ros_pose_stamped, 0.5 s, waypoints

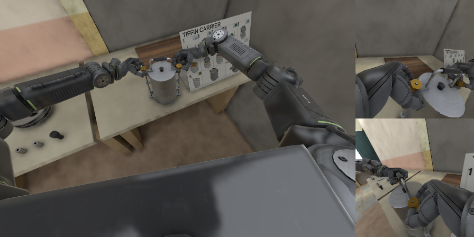R 584 -95 193, -55 63 -55, 76 66 0, 16, tips 14 20 91, 14 59 91, 5 36 62, -9 34 56, -18 33 50. L 600 52 192, -1 -84 -54, -100 1 0, 18, tips 14 -17 91, 14 -59 92, 5 -36 62, -8 -33 55, -18 -33 50. Base. Camera 117 -11 617, 45 -8 -89, -17 -98 0
right_pose: {position: {x: 0.5839, y: -0.0954, z: 0.1934}, orientation: {x: -0.365, y: -0.800, z: -0.198, w: 0.433}}
right_gripper: {position: 0.0156}
right_thumb: {thumb_x: 0.0139, thumb_y: 0.0195, thumb_z: 0.0906}
right_index: {index_x: 0.0140, index_y: 0.0593, index_z: 0.0914}
right_middle: {middle_x: 0.0055, middle_y: 0.0362, middle_z: 0.0618}
right_ring: {ring_x: -0.0085, ring_y: 0.0341, ring_z: 0.0557}
right_little: {little_x: -0.0180, little_y: 0.0331, little_z: 0.0504}
left_pose: {position: {x: 0.6001, y: 0.0524, z: 0.1919}, orientation: {x: 0.617, y: -0.625, z: 0.335, w: 0.342}}
left_gripper: {position: 0.0180}
left_thumb: {thumb_x: 0.0139, thumb_y: -0.0173, thumb_z: 0.0906}
left_index: {index_x: 0.0139, index_y: -0.0595, index_z: 0.0915}
left_middle: {middle_x: 0.0051, middle_y: -0.0364, middle_z: 0.0625}
left_ring: {ring_x: -0.0079, ring_y: -0.0334, ring_z: 0.0554}
left_little: {little_x: -0.0178, little_y: -0.0328, little_z: 0.0502}
base: {forward: 0.0000, left: 0.0000, turn_left: 0.000}

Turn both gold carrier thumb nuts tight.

right_pose: {position: {x: 0.5833, y: -0.0933, z: 0.1932}, orientation: {x: -0.420, y: -0.772, z: -0.227, w: 0.419}}
right_gripper: {position: 0.0000}
right_thumb: {thumb_x: 0.0149, thumb_y: 0.0331, thumb_z: 0.0856}
right_index: {index_x: 0.0166, index_y: 0.0435, index_z: 0.0857}
right_middle: {middle_x: 0.0055, middle_y: 0.0362, middle_z: 0.0598}
right_ring: {ring_x: -0.0085, ring_y: 0.0341, ring_z: 0.0537}
right_little: {little_x: -0.0180, little_y: 0.0331, little_z: 0.0484}
left_pose: {position: {x: 0.5988, y: 0.0514, z: 0.1904}, orientation: {x: 0.572, y: -0.669, z: 0.307, w: 0.362}}
left_gripper: {position: 0.0140}
left_thumb: {thumb_x: 0.0139, thumb_y: -0.0170, thumb_z: 0.0906}
left_index: {index_x: 0.0147, index_y: -0.0500, index_z: 0.0916}
left_middle: {middle_x: 0.0051, middle_y: -0.0364, middle_z: 0.0626}
left_ring: {ring_x: -0.0080, ring_y: -0.0334, ring_z: 0.0555}
left_little: {little_x: -0.0177, little_y: -0.0328, little_z: 0.0503}
base: {forward: -0.0001, left: 0.0000, turn_left: 0.000}
